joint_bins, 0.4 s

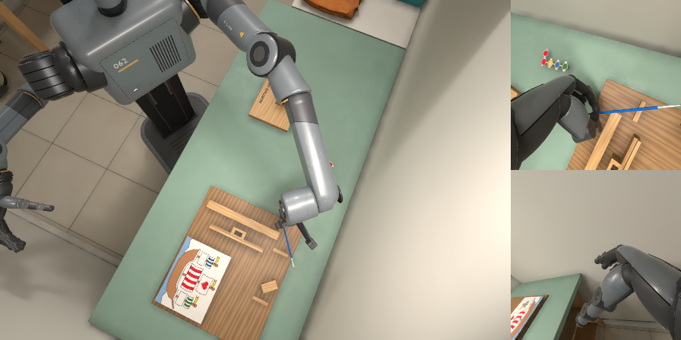R joints -48 7 65 134 -99 52 -140, 283 -505 910, 82 29 -49, 33 -94 -1, 96, tips 17 -13 122, 29 106 123, 6 107 125, -18 107 121. L joints 100 23 -118 36 -49 78 -70, 686 23 828, -4 -56 -83, -2 -83 56, 0, tips 17 -38 107, 24 -50 109, 6 -44 69, -13 -41 61. Torso joints 507. Camera 675 -83 1654, -19 17 -97, 63 78 1

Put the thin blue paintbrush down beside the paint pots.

128 128 128 128 128 128 128 255 128 128 128 128 128 128 128 128 128 128 128 128 133 170 120 174 90 97 90 1 128 128 128 128 128 128 128 128 128 128 128 128 128
